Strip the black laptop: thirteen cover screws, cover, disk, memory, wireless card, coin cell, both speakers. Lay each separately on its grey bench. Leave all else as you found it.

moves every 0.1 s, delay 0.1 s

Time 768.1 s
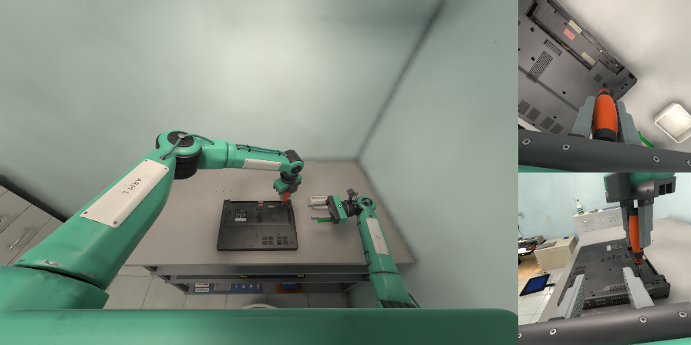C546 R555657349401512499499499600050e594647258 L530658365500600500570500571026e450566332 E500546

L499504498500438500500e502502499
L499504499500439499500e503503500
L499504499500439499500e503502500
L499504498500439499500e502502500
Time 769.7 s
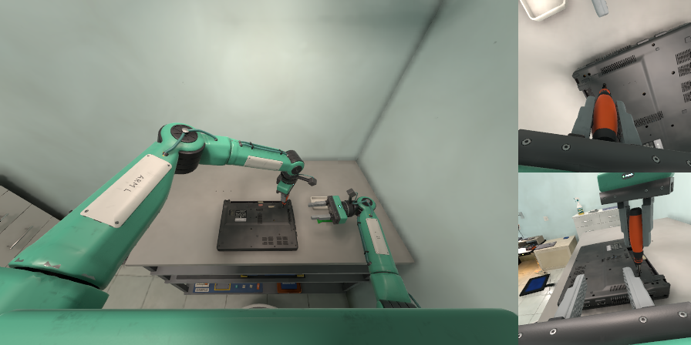C546 R554657349401512499499499600050e594647258 L530658365500600500467500405026e453561333 E500546

L499504499500442500500e505498499
L499501499500463500500e504495499
L499498499500485500500
L499497498
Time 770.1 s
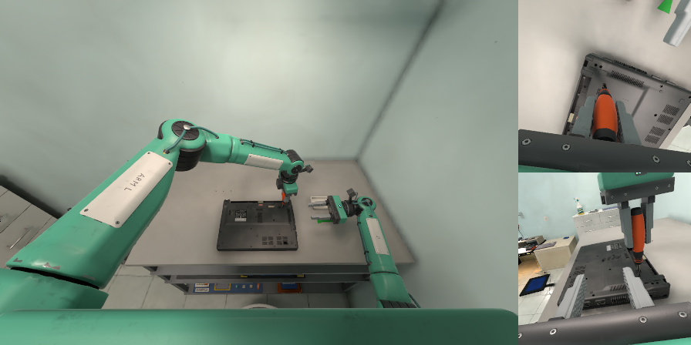C546 R554657349401512499499500600050e594647257 L530658365500600500521500402026e454559332 E500546

hold
hold
hold
L499499500500525500500e500502499
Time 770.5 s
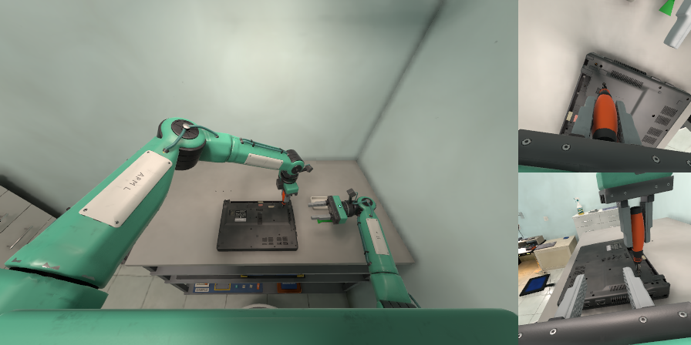C546 R554657349401512499499499600050e594647257 L530657365500600500522500402026e454558332 E500546

L499499500500550500500
L499499499500559500500e499508500
L499499498500560500500
L499498499500560500500e497506499
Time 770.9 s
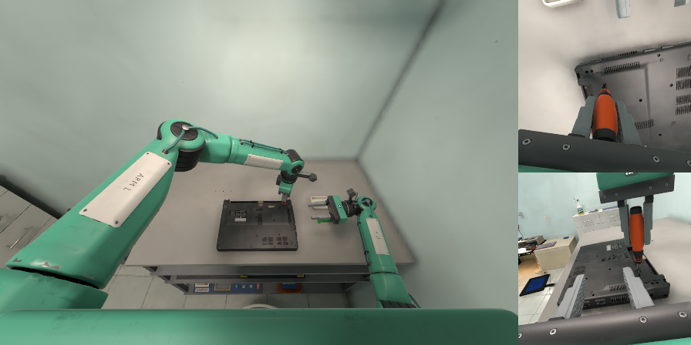C546 R554656349401512499499500600050e594647257 L530657365500600500445500417026e453560332 E500546

L499499499500560500500
L499499499500560499500e499506500
L498500498500560500500
L499498499500560500500e501505500
